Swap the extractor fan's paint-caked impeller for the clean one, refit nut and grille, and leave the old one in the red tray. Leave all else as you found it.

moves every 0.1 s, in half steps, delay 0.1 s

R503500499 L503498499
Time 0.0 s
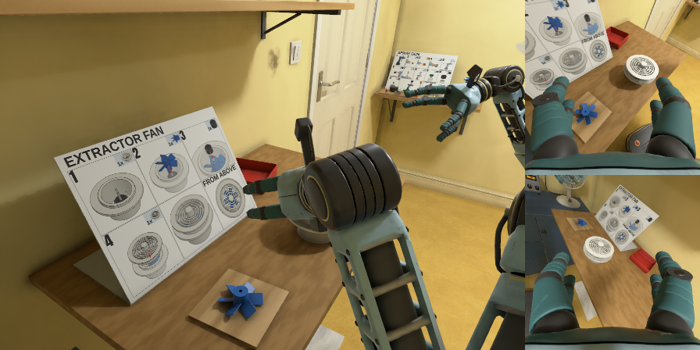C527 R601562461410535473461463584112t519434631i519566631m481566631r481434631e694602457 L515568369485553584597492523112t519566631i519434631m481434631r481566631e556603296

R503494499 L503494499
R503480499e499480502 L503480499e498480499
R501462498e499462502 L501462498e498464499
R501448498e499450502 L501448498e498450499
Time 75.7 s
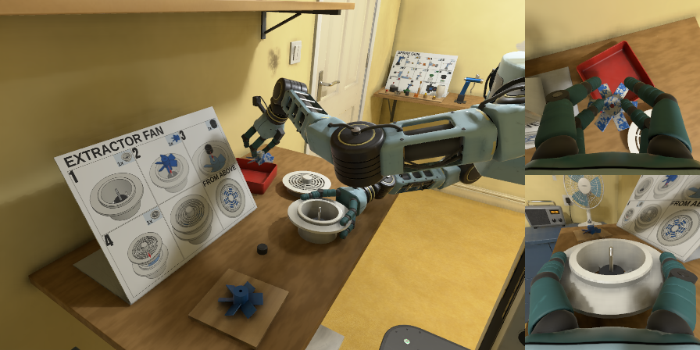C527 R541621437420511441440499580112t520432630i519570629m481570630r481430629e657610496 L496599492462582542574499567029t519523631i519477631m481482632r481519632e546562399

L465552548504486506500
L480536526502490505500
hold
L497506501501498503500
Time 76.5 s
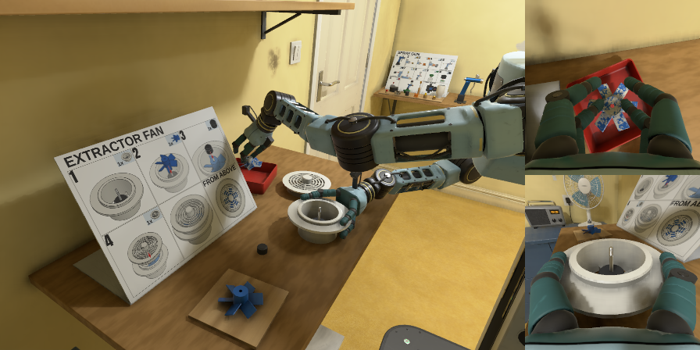C527 R541621437420511441440499580112t520432630i519570629m481570630r481430629e657610496 L488608502456581540567500574029t519523631i519477631m481482632r481519632e549563413

hold
L501518498
L501538498
L501552498
L503554499
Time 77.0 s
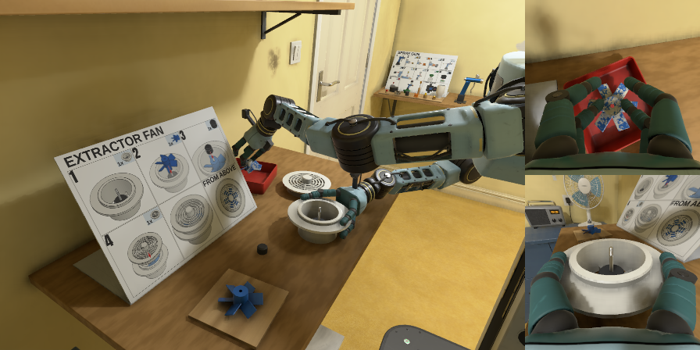C527 R541621437420511441440499580112t520432630i519570629m481570630r481430629e657610496 L488612502456581540567500574029t519523631i519477631m481482632r481519632e550564414

L501546498
L503536499
L502522501
L502510501
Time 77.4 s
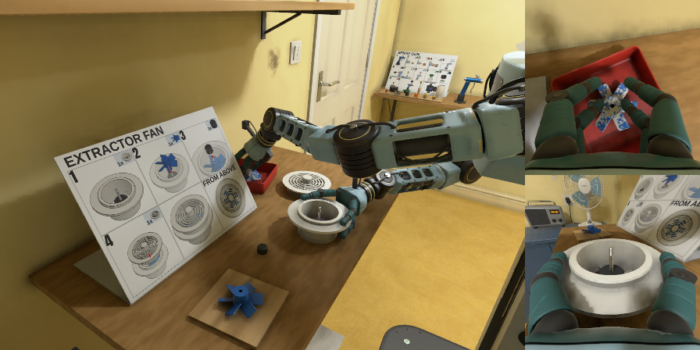C527 R541621437420511441440499580112t520432630i519570629m481570630r481430629e657610496 L488620502456581540567500574029t519523631i519477631m481482632r481519632e551567415

hold
hold
Lm500501499r500499499
Lm500499500r500499500
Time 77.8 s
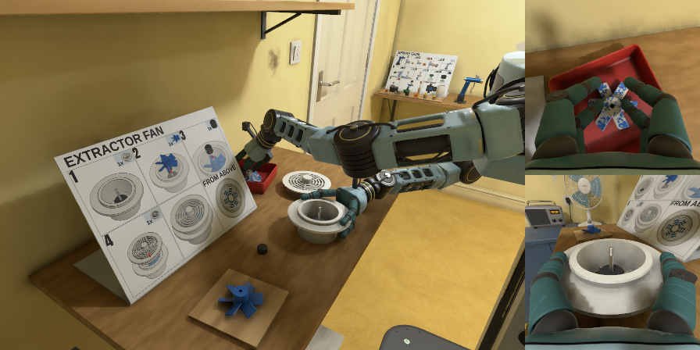C527 R541621437420511441440499580112t520432630i519570629m481570630r481430629e657610496 L489620502456581540567500574029t519523631i519477631m481482632r481519632e552567415

Lt500502500i500498500m500498500r500502500
Lt500505500i500495500m500496500r500504500
Lt500506500i500494500m500490499r500511499
Lt500503500i500497500m500492499
Lm500495499r500506499
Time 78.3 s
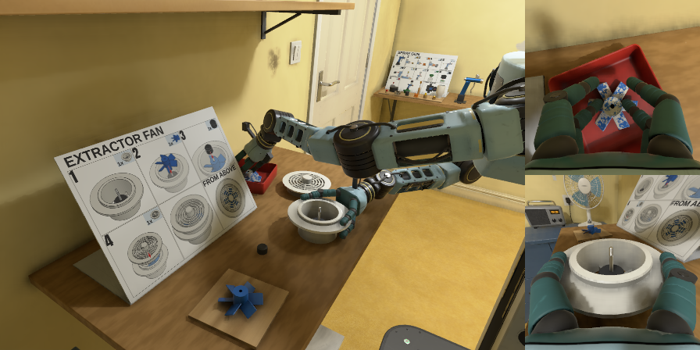C527 R541621437420511441440499580112t520432630i519570629m481570630r481430629e657610496 L489620502456581540567500574037t519527631i519474631m481477632r481524632e552567415

Lr500500499
hold
Lm500501500
L501492498
L501480498r500499500
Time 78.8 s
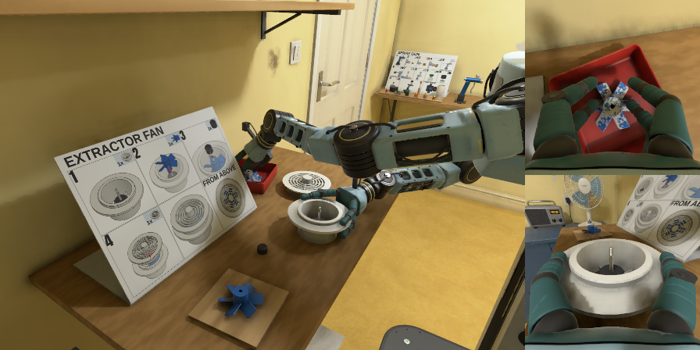C527 R541621437420511441440499580112t520432630i519570629m481570630r481430629e657610496 L489620502456581540567500574039t519528631i519473631m481472631r481528631e552567415

L505462494500498500500
L512446484499494497500
L526436461497490496500
L542432434498484495500
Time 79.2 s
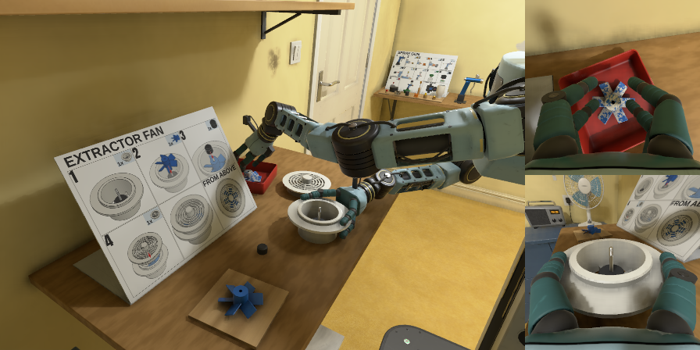C527 R541621437420511441440499580112t520432630i519570629m481570630r481430629e657610496 L490614501456581539566500576039t519528631i519473631m481473631r481528631e550565413

L554436409498480495500
L561440390496476494500
L559448380496474494500
L556454374496474494500
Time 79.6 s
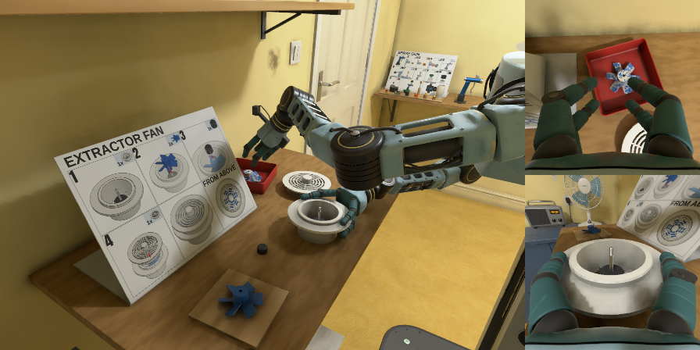C527 R541621437420511441440499580112t520432630i519570629m481570630r481430629e657610496 L499602485453582533556499583039t519528631i519473631m481473631r481528631e546564396

L550462368496474494500
L543468363495474493500
L535474361495474493500
L530480359496474494500
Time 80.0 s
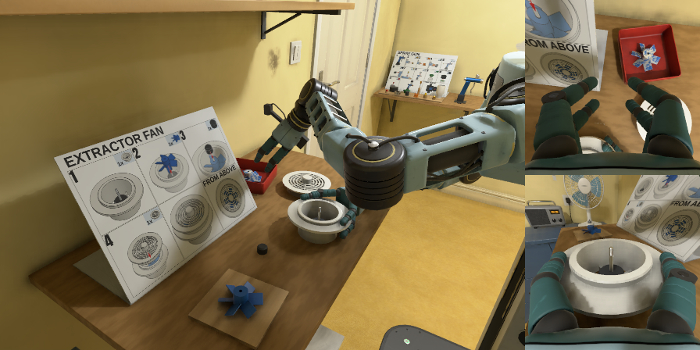C527 R541621437420511441440499580112t520432630i519570629m481570630r481430629e657610496 L507595462451584525543498590039t519528631i519473631m481473631r481528631e547561377

L522484357496474496500
L514492355497472496500
L506498353496472498500
L497504353496472498500
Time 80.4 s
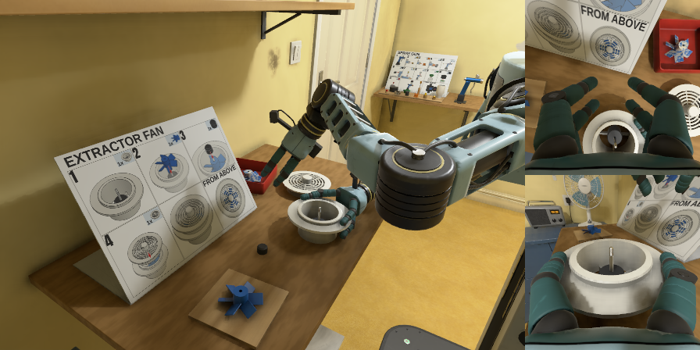C527 R541621437420511441440499580112t520432630i519571629m481570630r481430629e657610496 L510593437449585516528498596039t519528631i519473631m481473631r481528631e554556357

L490512354496474498500
L482516357496474498500
L474522360498474499500
L466528361497472501500
